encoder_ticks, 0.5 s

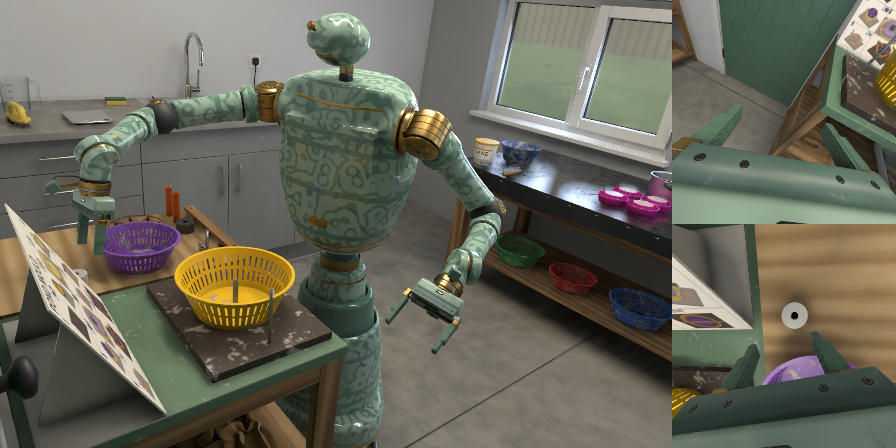R joints 86 43 -85 69 -127 87 13, 625 -330 109, 21 2 -98, -19 -98 -6, 72. L joints -36 28 23 123 -126 32 -31, 365 389 34, 86 -18 -48, -13 -98 13, 110. Torso joints 316. Base. Camera 1279 669 677, -81 -44 -40, -51 85 9
3024,2539,1086,2835,606,3034,2193,72,1642,2362,2311,3444,619,2417,1697,110,316,0,0,2048

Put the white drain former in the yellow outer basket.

2991,2478,1073,2688,612,2972,2083,72,1643,2362,2311,3443,620,2417,1696,110,316,0,0,2048
